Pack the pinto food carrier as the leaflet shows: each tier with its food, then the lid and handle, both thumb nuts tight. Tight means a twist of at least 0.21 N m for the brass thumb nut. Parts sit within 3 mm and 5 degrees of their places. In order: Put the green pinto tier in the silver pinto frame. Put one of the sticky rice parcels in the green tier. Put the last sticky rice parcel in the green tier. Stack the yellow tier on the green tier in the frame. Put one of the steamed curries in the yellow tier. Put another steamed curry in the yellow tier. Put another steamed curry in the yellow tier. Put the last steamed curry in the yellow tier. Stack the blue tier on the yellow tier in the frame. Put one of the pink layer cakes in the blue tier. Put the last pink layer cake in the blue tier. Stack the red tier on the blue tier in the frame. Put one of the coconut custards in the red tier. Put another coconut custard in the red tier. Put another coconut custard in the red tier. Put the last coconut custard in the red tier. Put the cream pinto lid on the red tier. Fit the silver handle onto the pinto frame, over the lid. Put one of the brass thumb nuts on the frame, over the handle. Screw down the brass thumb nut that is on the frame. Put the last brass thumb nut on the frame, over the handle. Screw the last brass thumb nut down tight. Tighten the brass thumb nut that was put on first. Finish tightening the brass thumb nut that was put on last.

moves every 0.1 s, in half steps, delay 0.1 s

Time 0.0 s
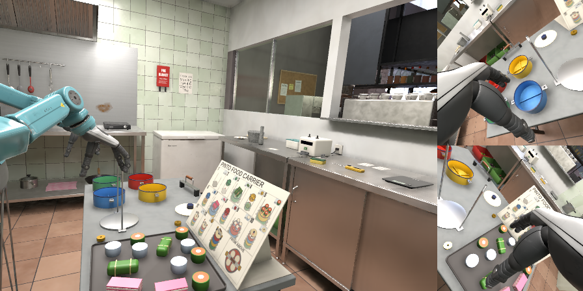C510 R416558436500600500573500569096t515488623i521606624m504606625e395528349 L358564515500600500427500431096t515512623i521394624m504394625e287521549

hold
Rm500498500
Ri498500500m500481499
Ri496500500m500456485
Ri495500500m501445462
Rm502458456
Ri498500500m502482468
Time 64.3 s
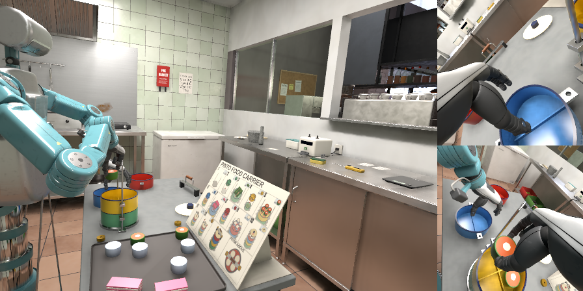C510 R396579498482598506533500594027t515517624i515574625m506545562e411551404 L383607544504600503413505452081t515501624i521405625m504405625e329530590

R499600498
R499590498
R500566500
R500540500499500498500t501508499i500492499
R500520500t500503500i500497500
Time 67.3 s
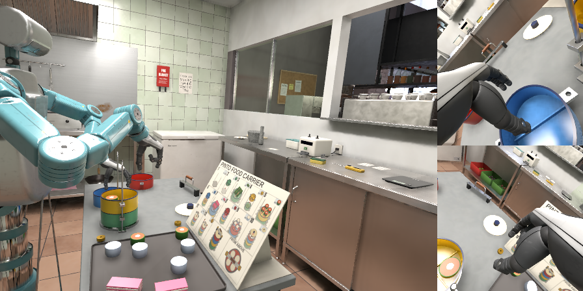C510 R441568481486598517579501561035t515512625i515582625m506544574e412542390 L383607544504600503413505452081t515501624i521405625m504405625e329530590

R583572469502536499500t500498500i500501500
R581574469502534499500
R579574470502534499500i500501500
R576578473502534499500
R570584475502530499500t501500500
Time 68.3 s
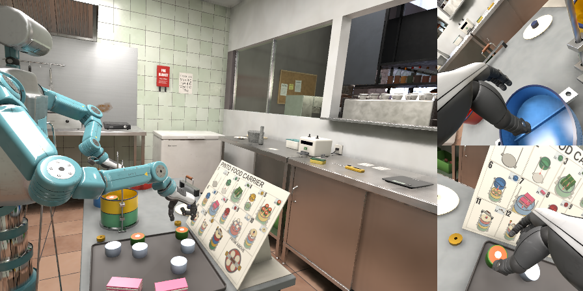C510 R472609470495597524598500521037t515511625i515583625m506544574e406554396 L383607544504600503413505451081t515501624i521405625m504405625e329530590

hold
hold
hold
R498514501t500501500i500499500
R498528501
R500532500t500504500i501496500m500500499
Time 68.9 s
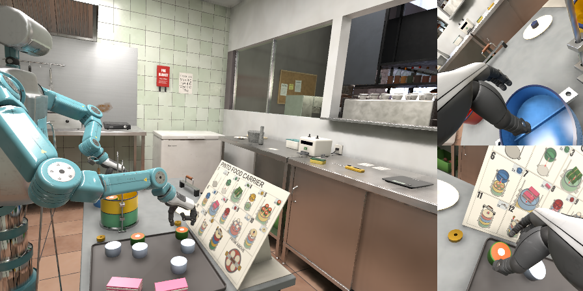C510 R472614470495597524598500520037t515511625i515582625m506544574e404557398 L383607544504600503413505452081t515501624i521405625m504405625e329530590

R500528500t500501500i500498500m499500500e502502508
R498518501t500504500i500495500m499500500e504500505
R500508500t500504500i500495500m500500501
Ri500495500m501500500
Rt500504500i500495500
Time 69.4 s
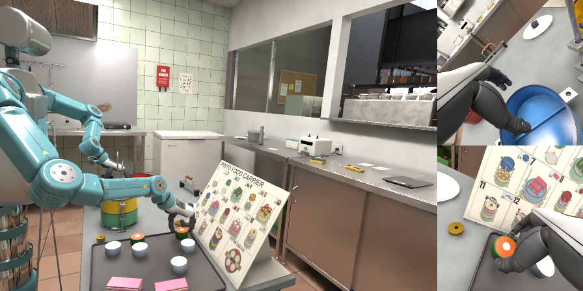C510 R472619470495597524598500521031t515515625i515577625m506543574e404557399 L383607544504600503413505451081t515501624i521405625m504405625e329530590

Rt500504500i500499500
Rt500503500i500497500
Rt500507499i501493499m500500497
Rt500510498i501489498
Rm500500497
Rt500511498i501488498m500500497
R500496500m500500497
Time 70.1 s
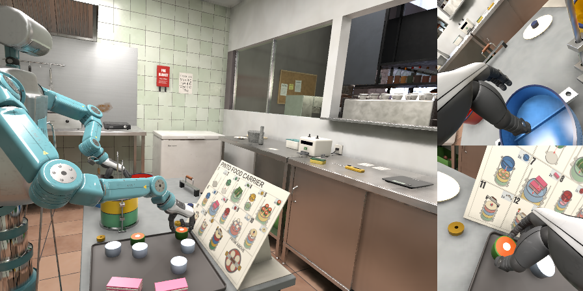C510 R472619470495597524598500521027t515517624i515574625m507544570e404557399 L383607544504600503413505451081t515501624i521405625m504405625e329530590

R500476500m500500497
R497450503t501511498m500500497
R480428512498504501500
R462416521498510501500m500500497
R445420528500514500500
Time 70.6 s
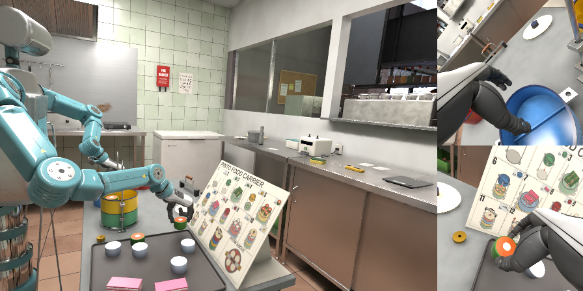C510 R469608472496597524598500518026t515517624i515574625m507544567e405555396 L383607544504600503413505452081t515501624i521405625m504405625e329530590

R435428535500514500500m500500497
R430432538501516502500
R428432539501516502500e506506528
R428434539500516500500t501511499m500501499e508506537
R428434539500516500500
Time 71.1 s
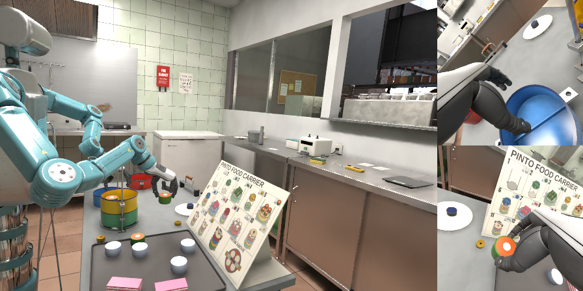C510 R450587482500597525600499503027t515517624i515574625m507544563e405557400 L383607544504600503413505451081t515501624i521405625m504405625e329530590

R428432539499518502500
R430434538499518502500
R441444533500514500500
R453456525500510500500
R457462526501508502500e529470544
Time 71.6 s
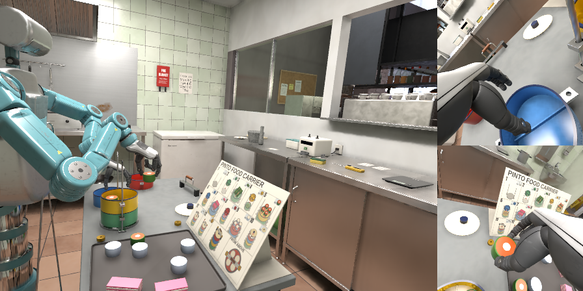C510 R433571490503597525599499489027t515517624i515574625m507545563e406558416 L383607544504600503413505451081t515501624i521405625m504405625e329530590

R458460528501508502500e575404525
R459460524498510501500e595356520
R459462517499510502500e577352531
R456458520499510502500e551362548
R445448528499514502500e532358570
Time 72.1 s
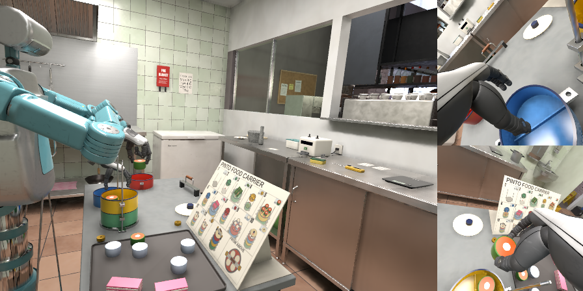C510 R423562496505597525598499482027t515517624i515574625m507545563e422534422 L383607544504600503413505451081t515501624i521405625m504405625e329530590

R437438534499516502500e511356586
R436440532499516502500e494374583
R445448528499512502500e482404569
R469470515499508502500e486446539
hold
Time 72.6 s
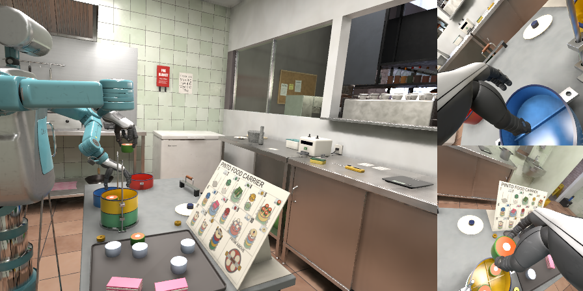C510 R408547504508597523595499469027t515517624i515574625m507545563e423500443 L383607544504600503413505451081t515501624i521405625m504405625e329530590

R500500500
hold
R501506502
R499534502e497496505
R500566500e496490507
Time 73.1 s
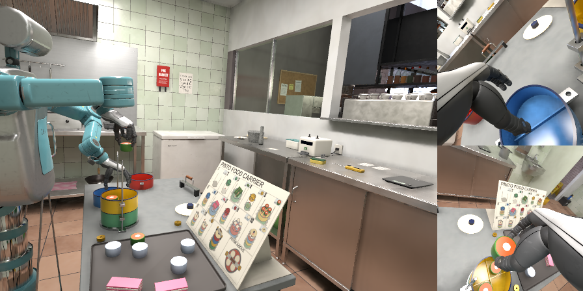C510 R408549504508597523595500469027t515517624i515574625m507545563e423500443 L383607544504600503413505452081t515501624i521405625m504405625e329530590

R500588500e497506511
R500600500e497536513
R500604500e499562511
R500604500e496574507
R500604500e493572506
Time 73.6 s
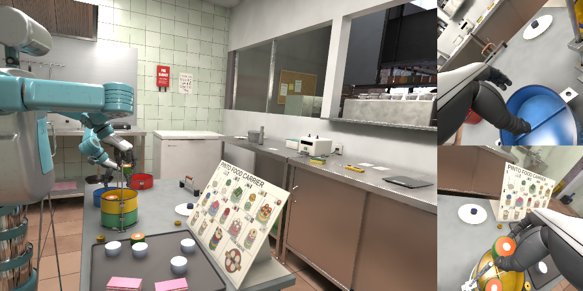C510 R408574504507597523595500469027t515517624i515574625m507545563e422506446 L383607544504600503413505452081t515501624i521405625m504405625e329530590

R500602500e489568505
R498598501e487578497
R498586501e484584488
R499564498e487570483
R501540498t501508499i501492499e489550484
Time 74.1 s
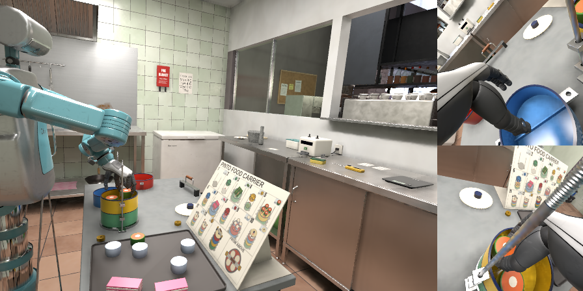C510 R408600504507597523595500469027t515517624i515574625m507545563e418530445 L383607544504600503413505452081t515501624i521405625m504405625e329530590

R500518500t500502500i500498500e495526489
R500506500t500499500i500501500
R500502500t500499500i500501500
Rt500498500i500502500
Rt500498500i500502500
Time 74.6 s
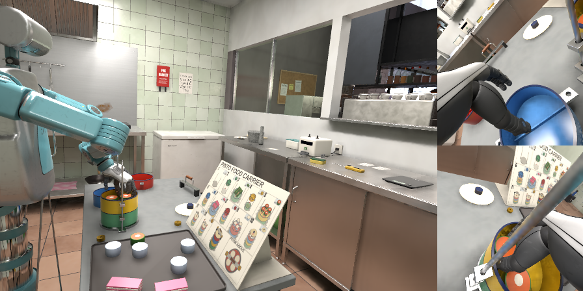C510 R408603504508597523595500469030t515516625i515576625m507545563e417533444 L383607544504600503413505451081t515501624i521405625m504405625e329530590

Rt500497500i500503500
R500492500t500498500m500499503
R500462500t500499500i500502500m500499506
R500430500
R500406500t500501500m500500506e518450497
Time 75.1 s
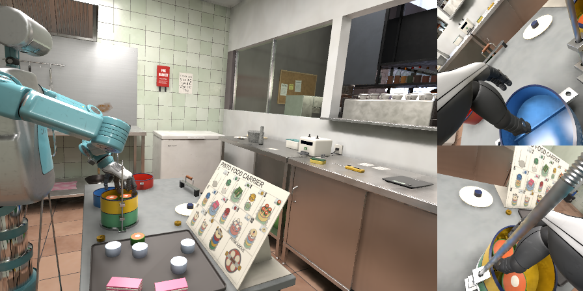C510 R408595504508597523595500469033t515513625i515579625m507544568e419530443 L383607544504600503413505452081t515501624i521405625m504405625e329530590

R500392500m500500506e518440499
R500386500e516438500
R500386500e513422503
R501388498498498501500m500500501e509394504
R505392488496496501500t500499500i500501500e508374490
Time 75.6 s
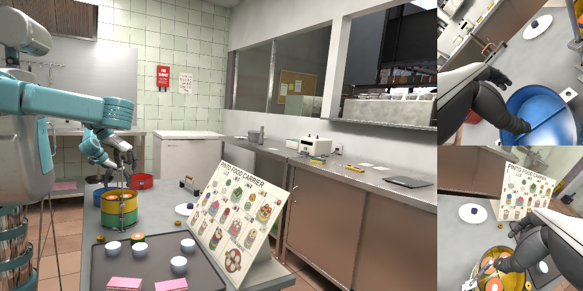C510 R408569504507597524595500469033t515514625i515579625m507543573e422516443 L383607544504600503413505451081t515501624i521405625m504405625e329530590

R512410459490490503500e505370459
R520436430485482504500i500501500e503386427 Le502500499
R526474408481478505500i500501500e506432403
R530508398476474504500t500499500i500502500 L499500498500502500500
R534526397474472505500 L500500500
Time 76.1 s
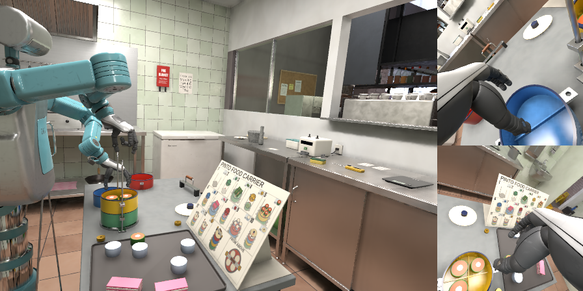C510 R413552487502599513599500483034t515513625i515581625m507543574e424487430 L383607544504600503413505452081t515501624i521405625m504405625e329530590

R537534403474472503500t500498500
R545538409475474501500e493512398
R554546417475474499500t500498500i500501500
R561556434477474498500
R561570452481476499500
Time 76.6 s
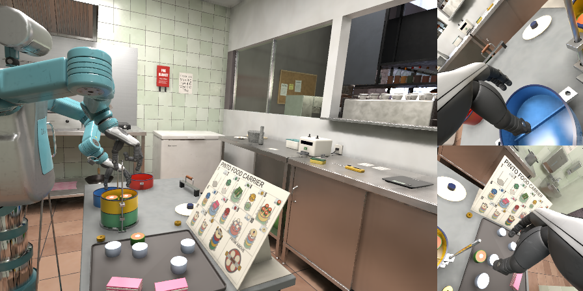C510 R425563462501600490600500508037t515511625i515582625m507543574e424491402 L383607544504600503412505452081t515501624i521405625m504405625e329530591

R550590470485484498500e502538485
R535604482491490496500e507556504
R520610490495492497500e506578507
R512614492498496499500e503586510
R507614496e503574518
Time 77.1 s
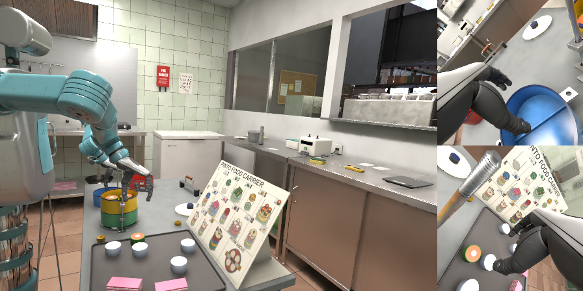C510 R435591455504598479598501520037t515511625i515583625m507543574e424509397 L383607544504600503412505452081t515501624i521405625m504405625e329530591

R502610501e497576519
R499590504e493570512
R499566502
R499534502
hold
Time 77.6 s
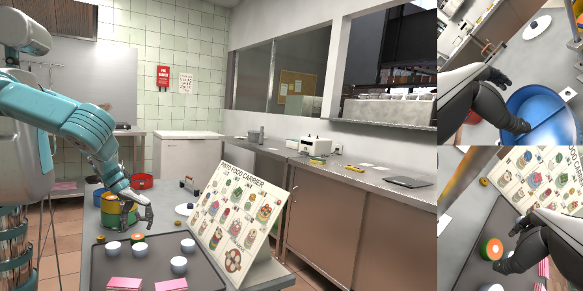C510 R436612455504598479598500520037t515511625i515583625m507543574e423522400 L383607544504600503412505452081t515501624i521405625m504405625e329530590

R500502500
hold
R500504500t500501500i500499500
R500514500
R500526500
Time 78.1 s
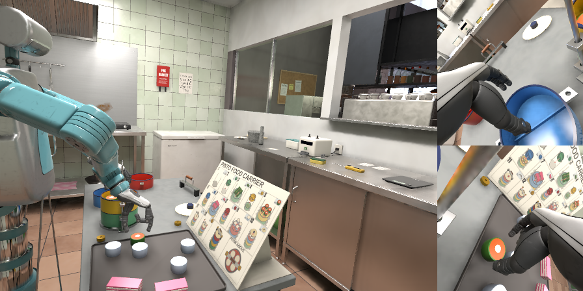C510 R436613455504598480598500520037t515511625i515582625m507543574e423524401 L383607544504600503412505452081t515501624i521405625m504405625e329530590

R500530500t501505500i501495500
R498528501t500502500i500497500
R500518500t500504500i500495500
R500508500t500504500i500495500
Ri500495500
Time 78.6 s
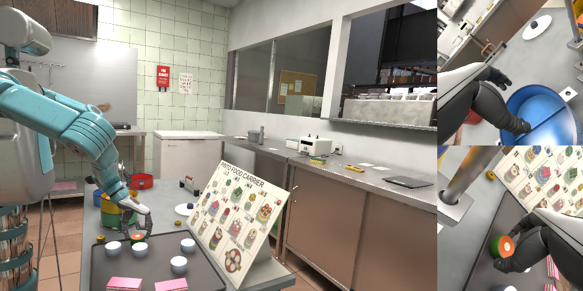C510 R436619455504598480598500520030t515515625i515577625m507543574e422528402 L383607544504600503412505452081t515501624i521405625m504405625e329530590

Rt500504500i500495500
Rt500502500i500497500
Rt500506499i501494499m500500498
Rt500511498i501490498m500500497
Rm500500497
Rt501512498i501489498m500500497
Rm500500497
R500494500m500500497
R498472501m500500497
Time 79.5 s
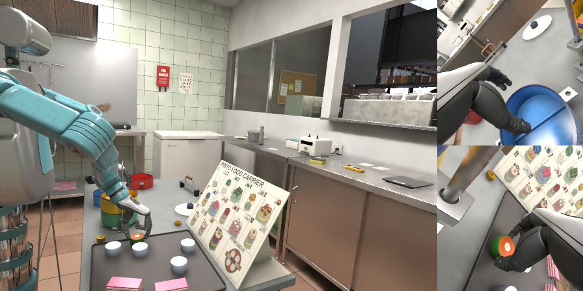C510 R436619455504598480598500520026t515517624i515574625m507544569e422528402 L383607544504600503412505452081t515501624i521405625m504405625e329530590

R494444502e508464490
R482422503500506500500m500500497
R467410507498510501500
R451408509498514501500
R441410510500518500500m500501498e510472520
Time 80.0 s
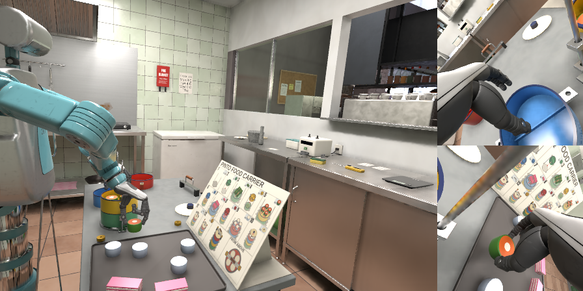C510 R432604456504598480599500517026t515518624i515574625m507544565e424520400 L383607544504600503412505452081t515501624i521405625m504405625e329530590

R437414511500520500500
R437414513498520501500e512474544
R438414515499520502500e513454563
R439414521498520501500e514432581
R443414528498520501500e505414594
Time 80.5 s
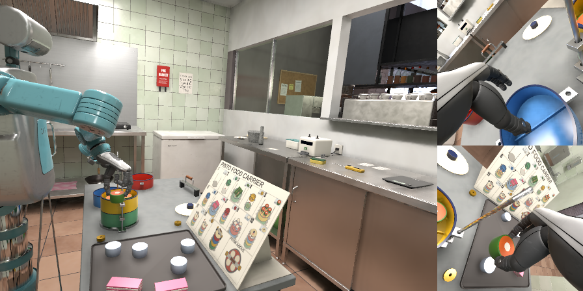C510 R416580459500598480600500500027t516518624i515574625m507545563e426512409 L383607544504600503412505452081t515501624i521405625m504405625e329530590

R448414537498522501500e492398600
R458416549498524501500e479390595 Le500496500
R465420561499524502500e464388589
R477428575499522502500e453394579
R489436582498520501500e445408573
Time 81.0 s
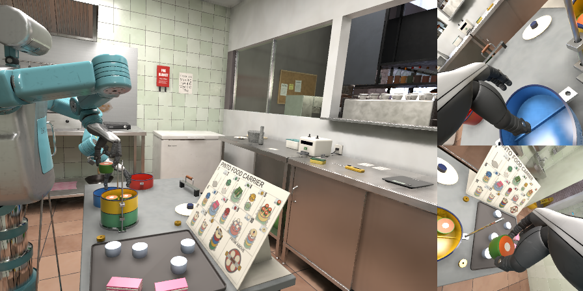C510 R403558469496598480598500480027t516518624i515574625m507545563e423486432 L383607544504600503412505452081t515501624i521405625m504405625e329529590

R499452571500518500500e459442553
R504470553501512502500e476476534
R504486528
hold
R500500500502500499500
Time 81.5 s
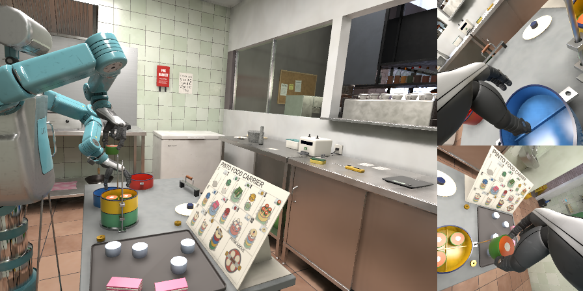C510 R402547485493598480595501468027t516518624i515574625m507545563e414473445 L383607544504600503412505452081t515501624i521405625m504405625e329529590

hold
Rt499511498
R500508500 L500504500t500498500i500502500m500501500
R500536500 L500520500t500499500i500501500
R501566502 L500538500i500501500
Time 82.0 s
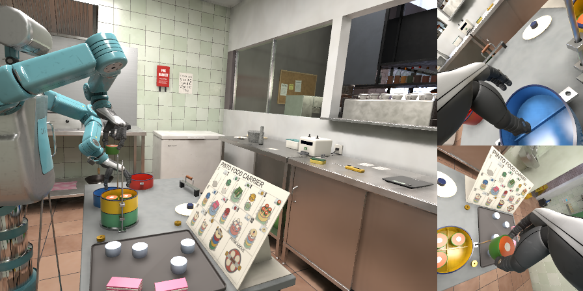C510 R402549485493598481595501468027t514517624i515574625m507545563e415474446 L383608544504600503412505452080t515500624i521406625m504405625e329530590

R501588502 L500550500m500501500
R500600500 L500552500t500499500i500501500
R500604500t501511499 L500550500m500501500
R500604500 L500540500t500497500i500504500m500503500e505520488
R500604500e504582524 L500524500t500495500i500506500m500505500e504510493
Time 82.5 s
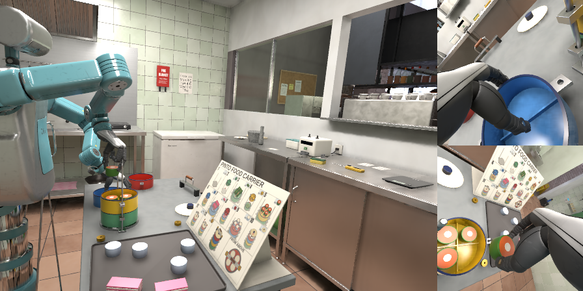C510 R402574485493598480595501468027t514517624i515574625m507545563e417491454 L383621544504600503412505452078t515499624i521407625m504406625e330538587

R500602500e506596513 L500510500i500506500m500505500e501504498
R500598500e504604501 Lt500495500i500506500m500505500
R500588500e500602494 Li500501500m500505500
R500564500e499576490 Lt501500500m500505500
R499540498t501508499i501492499e498544494 Lt500498500i500502500m501500500
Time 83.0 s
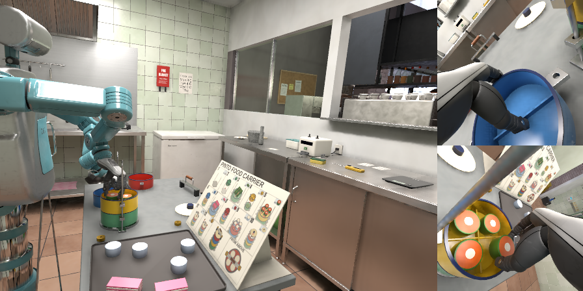C510 R402597485493598480595500468027t514517624i515574625m507545563e418512455 L383623544504600503412505452068t515496624i521413625m504413625e330538586

R500518500t500502500i500498500e498518499 Lt501487500i499509500m500503500
R500506500t500499500i500501500 Lt501476498i499516499m500506499
Rt500499500i500501500 Lt502471497i499519499m500509499
Rt500498500i500502500
R500500500t500498500i500502500 Lt502471497i500520498m500511499
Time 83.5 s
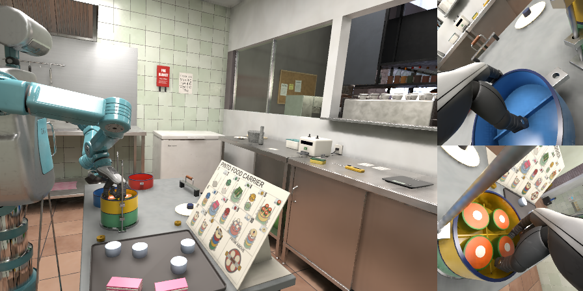C510 R402603485493598481595500468030t515516625i515576625m507545563e418518454 L383623544504600502412505452065t515494624i521414625m504414625e330538586

Rt500497500i500503500
R500492500t500498500m500499503 L500496500
R500464500t500499500m500500506 L500472500
R500434500m500499507 L502442499
R500410500m500500506 L502412499e498452523
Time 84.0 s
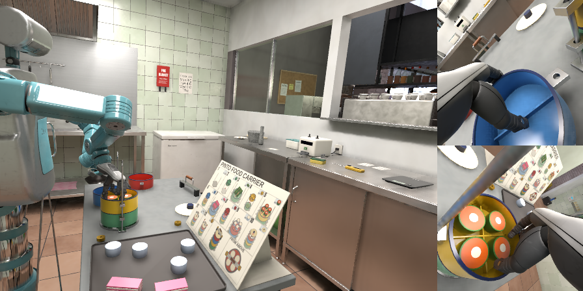C510 R402598485493598481595500468033t514513625i515579625m507544567e418516453 L383619544504600503412505452065t515494624i522415625m504415625e329537587

R502396499m500500505 L502394499e500442523
R500390500t501501500 L501388498e500440521
R500390500m500500502e497410490 L503388495e502440516
R500392500e484384496 L504390493e506440513
R501392498498502499500e480386487 L507390488e510440508
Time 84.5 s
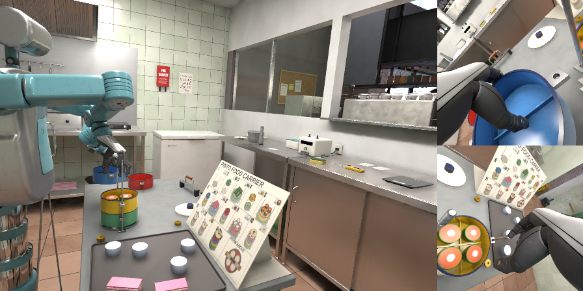C510 R402567485493598481595500468033t515514625i515579625m507544574e419491449 L384588543505600503412505452065t515494624i522415625m504415625e329520593

R508392490498504499500e478396473 L510390485e515440502
R519402478500506500500e483410453 L513390480e520438497
R537436454502512499500e490430434 L516392475e526438491
R554476433504520499500e501458421 L520396467500502500500e533438483
R564512422504524499500e515492417 L528402459e542440472
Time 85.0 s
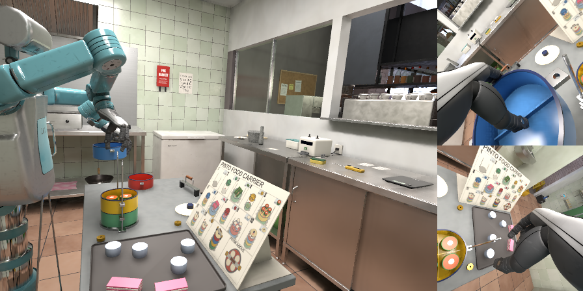C510 R410547476493598483591500459033t515514625i515579625m507544574e416470435 L387560537505600503412505453065t515494624i522415625m504415625e335504592

R566534422504522499500t500501500i500499500e521516419 L536410449e553444460
R564548422503522497500 L542430434501502502500e566458446
R564550422503522497500 L551452422e575468432
R562550425503522497500 L557478412e578480421
R562550425505522495500t500501500i500499500 L558498409e573496418
